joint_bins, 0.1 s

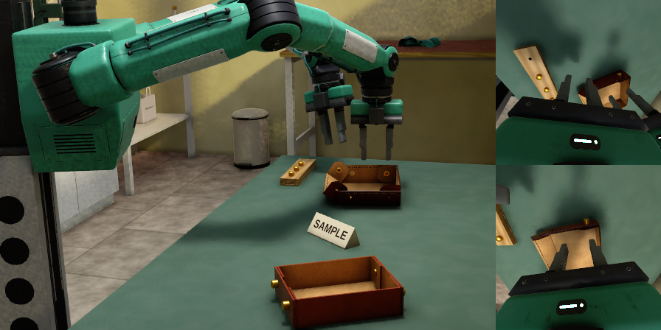R joints 109 7 -124 69 -60 70 150, 691 -24 78, -1 0 -100, 99 -17 -1, 43. L joints 106 34 -110 100 -80 62 115, 614 101 88, 12 -21 -97, 78 -59 23, 28. Torso joints 570. Base. Camera 419 -1655 503, -1 97 -26, 100 0 -4

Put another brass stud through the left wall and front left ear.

131 130 127 139 127 124 135 99 135 127 121 144 108 133 135 65 128 128 128 128
